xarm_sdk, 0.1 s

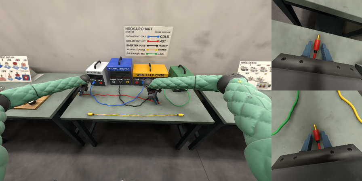R 755 -164 816, -18 -47 -87, -93 36 0, 32. L 826 605 816, -1 50 -87, 100 2 0, 32. Base. Head 3 40. Camera 150 8 1473, 75 4 -65, 5 -100 0
right.set_servo_cartesian([755.0, -164.1, 816.2, 179.7, -30.0, -110.8])
right.set_gripper_position(244)
left.set_servo_cartesian([826.2, 604.8, 816.5, 179.9, -29.9, 91.3])
left.set_gripper_position(244)
base.move(0.0, 0.0, 0.0)
head.move(2.9, 40.3)

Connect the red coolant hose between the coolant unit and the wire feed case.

right.set_servo_cartesian([755.0, -164.1, 816.4, 179.7, -30.0, -110.8])
right.set_gripper_position(0)
left.set_servo_cartesian([826.2, 604.6, 816.3, 179.9, -29.9, 91.2])
left.set_gripper_position(0)
base.move(-0.1, -0.1, 0.0)
